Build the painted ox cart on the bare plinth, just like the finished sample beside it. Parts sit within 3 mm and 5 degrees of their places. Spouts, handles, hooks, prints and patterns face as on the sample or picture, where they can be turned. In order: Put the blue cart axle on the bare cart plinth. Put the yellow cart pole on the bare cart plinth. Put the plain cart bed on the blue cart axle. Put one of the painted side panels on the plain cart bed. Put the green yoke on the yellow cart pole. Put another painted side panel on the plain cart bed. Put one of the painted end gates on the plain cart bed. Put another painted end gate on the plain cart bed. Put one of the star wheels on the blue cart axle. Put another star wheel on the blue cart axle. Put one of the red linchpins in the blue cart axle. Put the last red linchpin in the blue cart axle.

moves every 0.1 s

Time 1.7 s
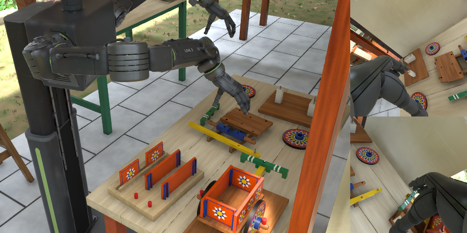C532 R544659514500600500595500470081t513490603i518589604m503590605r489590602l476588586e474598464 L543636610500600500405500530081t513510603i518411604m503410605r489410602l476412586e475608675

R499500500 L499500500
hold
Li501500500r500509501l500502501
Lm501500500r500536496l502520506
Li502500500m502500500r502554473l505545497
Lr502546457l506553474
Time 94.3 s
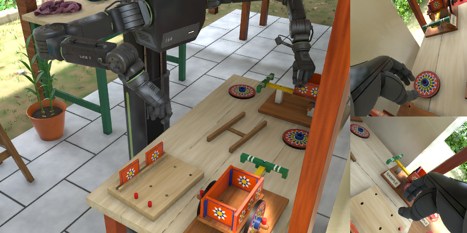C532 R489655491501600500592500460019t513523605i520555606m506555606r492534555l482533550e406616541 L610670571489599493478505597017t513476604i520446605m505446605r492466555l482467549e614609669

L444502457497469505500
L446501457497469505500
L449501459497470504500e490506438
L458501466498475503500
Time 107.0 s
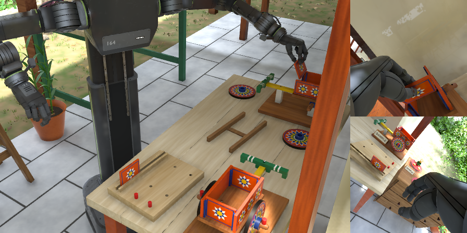C532 R405655489500600500579500438019t513523605i520555606m506555606r492534555l482533550e337616558 L622662603530587462422545542003t512471605i519457606m505455605r492466553l482467548e554627695

L499503499
L499503500499500500500
L500502501498500501500
L500503502497500502500
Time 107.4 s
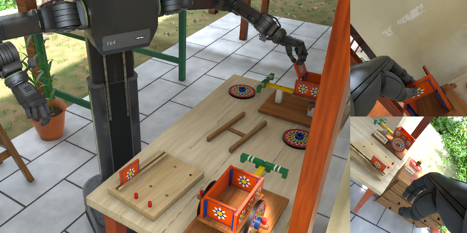C532 R405655489500600500579500438019t513523605i520555606m506555606r492534555l482533550e337616558 L622663603529587460421545542003t512471605i519457606m505455605r492466553l482467548e554628695

L501503502497499502500
L501503503497500502500
L501502503497500502500
L499502503
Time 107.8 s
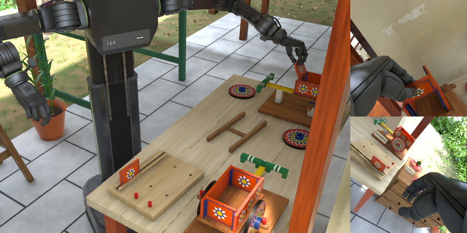C532 R405655489500600500579500438019t513523605i520555606m506555606r492534555l482533550e337616558 L622664604527586458420545540003t512471605i519457606m505455605r492466553l482467548e554628696

hold
L498502501500500501500
L500502500502500503500
L504501498505500509500
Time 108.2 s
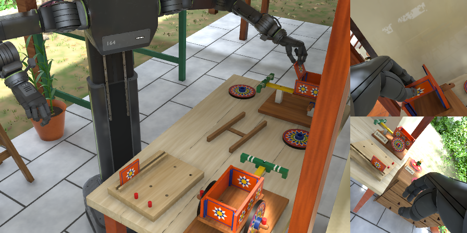C532 R405655489500600500579500438019t513523605i520555606m506555606r492534555l482533550e337616558 L622664604525587458419543540003t512471605i519457606m505455605r492466553l482467548e554628696

L508500496509500514500
L511500494512500518500
L512501492513500520500
L512502491513500521500
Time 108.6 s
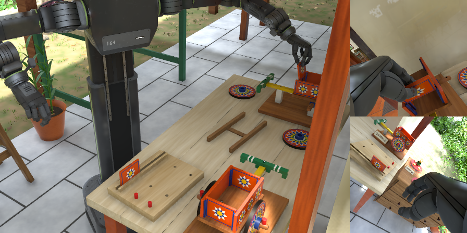C532 R405655489500600500579500438019t513523605i520555606m506555606r492534555l482533550e337616558 L625664602507595470413520544003t512471605i519457606m505455605r492466553l482467548e560621690

L512503491512500520500
L508502494509500515500
hold
hold
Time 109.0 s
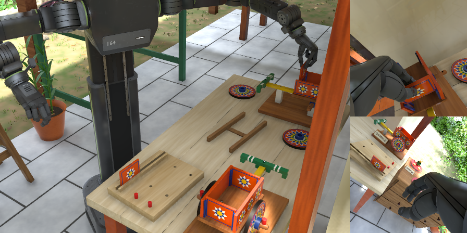C532 R405655489500600500579500438019t513523605i520555606m506555606r492534555l482533550e337616558 L627665600491598480411501545003t512471605i519457606m505455605r492466553l482467548e565618680

hold
hold
hold
L500506500
L500511500500500501500
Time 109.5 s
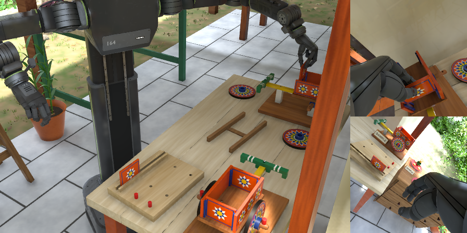C532 R405655489500600500579500438019t513523605i520555606m506555606r492534555l482533550e337616558 L627665600491598480411501545003t512471605i519457606m505455605r492466553l482467548e565618680

L500516500
L500519500
L500520500t502496499
L500520501
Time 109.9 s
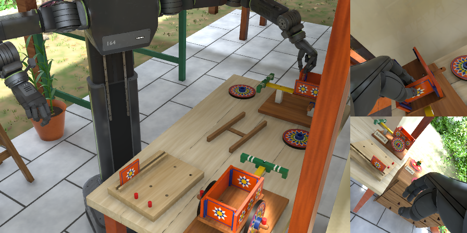C532 R405655489500600500579500438019t513523605i520555606m506555606r492534555l482533550e337616558 L628671600490597480411500545003t512471605i519457606m505455605r492466553l482467548e566618679

L499519501
L499517501
L499511500
hold
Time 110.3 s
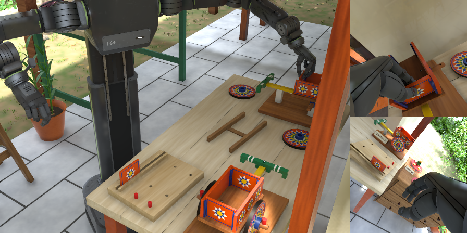C532 R405655489500600500579500438019t513523605i520555606m506555606r492534555l482533550e337616558 L627676600490597480411500545003t512472605i519457606m505455605r492466553l482467548e566618678

hold
L499501501
hold
hold
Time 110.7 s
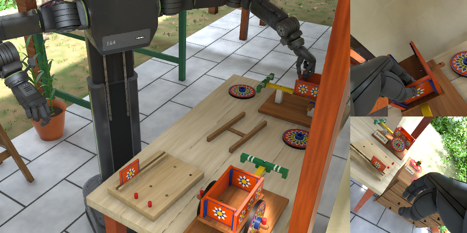C532 R405655489500600500579500438019t513523605i520555606m506555606r492534555l482533550e337616558 L627677600490597480411500545003t512472605i519457606m505455605r492466553l482467548e566618678

hold
R512506500501500499500t500501500i500499500m499499500 Lt501497499m500501499
R526512500502500498500 L500499500t500499500
R542519499504500497500 L500499500t500501500m500499500
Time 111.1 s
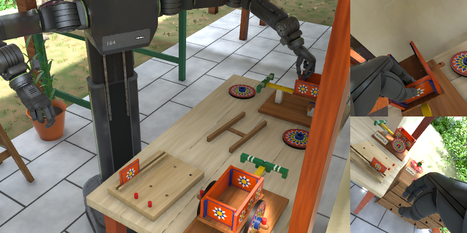C532 R410657489501600502579500438018t513524605i520554606m505554606r492534555l482533550e338615556 L627677600490597480411500545004t512472605i519457606m505455605r492466553l482467548e566618678

R554524498505500496500 L500497500t500501500
R561526498506501496500 L500490501t500502500i500497501m500497501
R564528498505501495500 L499481501t500502500i500496501m500497500
R565528498505501495500 L494472498501501500500t501505499i500491500m500494500
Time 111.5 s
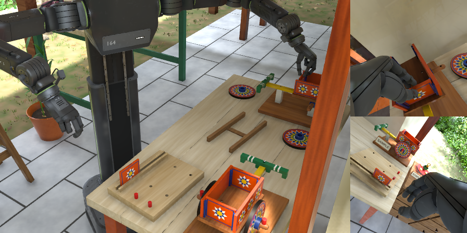C532 R430665488506600508578501438018t513524605i520554606m505554606r492534555l482533550e348611544 L627673600490597480411500545008t512475605i519455606m505452605r492466553l482467548e566618679

R565529499505500495500e547493462 L487467495503503499500i500487501m500493500r500500502l500500501
R565528499506500494500 L474467489507507496500t501502500i500489500
R565529498505501495500 L462469483510510494500t500499500i501495499
R562530498505501495500 L455471480511511493500r500500501l500500501
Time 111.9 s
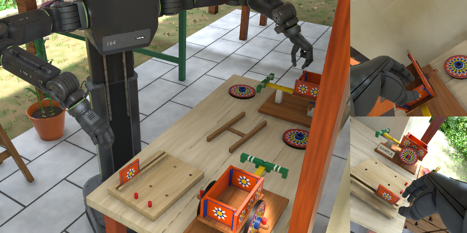C532 R452674488511598515578501437018t513524605i520554606m505554606r492534555l482533550e364610532 L619662596493599489415500552019t513477605i519445606m505446605r492466554l482467548e565617680

R556532498504501495500 L454474480511511493500t500498500r500500501l500500501
R540532499503501496500 L461479484509509495500
R523530500e526512490 L471485488507508496500
R510521500 L482491494
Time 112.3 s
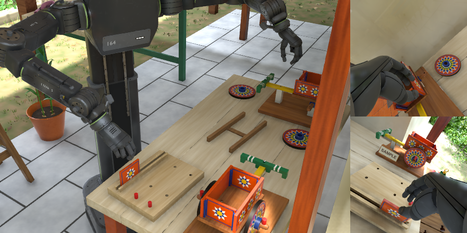C532 R465685487515597519578501437018t513524605i520554606m505554606r492534555l482533550e378614525 L607655591499600499420500560017t513476605i520446605m505446605r492466555l482467549e566616679

Ll501500501
L496499500501501500500
hold
hold
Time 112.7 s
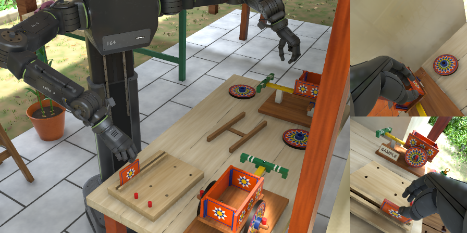C532 R466686487515597518577500437018t513524605i520554606m505554606r492534555l482533550e379615525 L606654591500600500421500562017t513476605i520446605m505446605r492466555l482467550e566616678

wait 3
R498500501
L498500501
hold
hold
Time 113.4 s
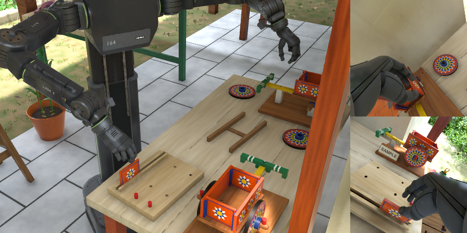C532 R465686487515597518577500437018t513524605i520554606m505554606r492534555l482533550e379615525 L606654591500600500421500562017t513476605i520446605m505446605r492466555l483467550e566616678

hold
R499508500
R499516500501499500500
R500524501
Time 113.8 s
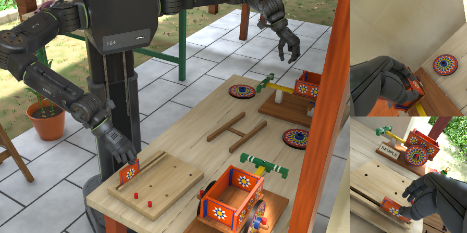C532 R465689487515597519578500437018t513524605i520554606m505554606r492534555l482533550e380616525 L605654591500600500421500562017t513476605i520446605m505446605r492466555l483467550e566616678

R500526501t500505500i500496500m500497500
R500524501t500507500i500494500m500494500
R500519501i500493500
R499513501t500507499i500493499m500494499
